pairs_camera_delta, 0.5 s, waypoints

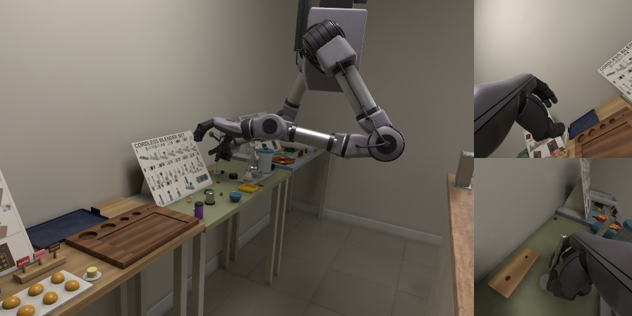R -110 21 1952, -43 84 32, 37 -15 92, 0, tips 15 37 108, 21 51 109, 5 44 65, -12 41 57, -27 38 53. L -97 -42 1106, -70 65 29, 65 75 -13, 40, tips 15 -19 124, 23 -74 125, 5 -75 125, -13 -75 122, -34 -75 109. Base. Camera 1393, 6 -97 -26

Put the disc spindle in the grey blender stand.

R: position x=+86 y=-41 z=+42 rotation rx=-0.5 ry=+8.8 rz=+3.0 thumb thumb_x=+2 thumb_y=+13 thumb_z=-6 index index_x=-1 index_y=-12 index_z=-8 middle middle_x=+0 middle_y=+1 middle_z=-2 ring ring_x=+0 ring_y=+2 ring_z=-1 little little_x=+0 little_y=+0 little_z=-1 | L: position x=+0 y=+0 z=+0 grip=-1 thumb thumb_x=+0 thumb_y=+0 thumb_z=+0 index index_x=+0 index_y=+0 index_z=+0 middle middle_x=+0 middle_y=+1 middle_z=+0 ring ring_x=+0 ring_y=+0 ring_z=+0 little little_x=+0 little_y=+0 little_z=+0 | base forward=+0 left=+0 turn_left=+0.0
